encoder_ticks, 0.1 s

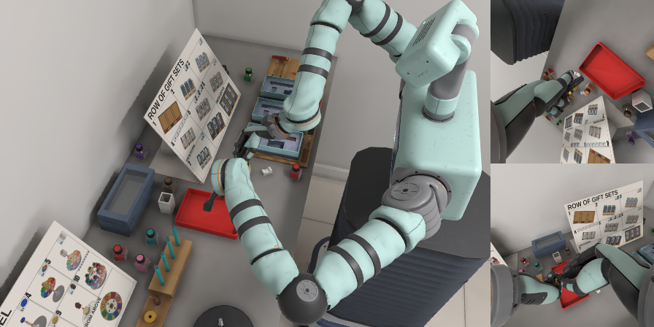R joints 139 23 -105 102 -118 65 -17, 467 148 286, 30 68 -67, 70 -63 -33, 6, tips 12 29 104, 20 47 105, 5 47 104. L joints 71 74 -53 111 122 -69 -109, 525 174 228, 77 -38 -50, 63 43 64, 0, tips 52 -81 66, 19 -40 53, 4 -40 52. Torso joints 237. Base. Camera 273 789 1142, 16 -59 -79, -96 -27 0
3632,2311,849,3208,701,2787,1855,6,12,29,104,20,47,105,5,47,104,2851,2893,1449,3312,3431,1267,813,0,52,-81,66,19,-40,53,4,-40,52,237,0,0,2048

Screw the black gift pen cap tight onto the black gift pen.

3577,2309,917,3093,904,2868,1828,0,15,45,98,18,37,101,5,43,102,2780,2945,1478,3430,3148,1453,968,0,53,-80,67,20,-41,51,4,-41,48,237,0,0,2048
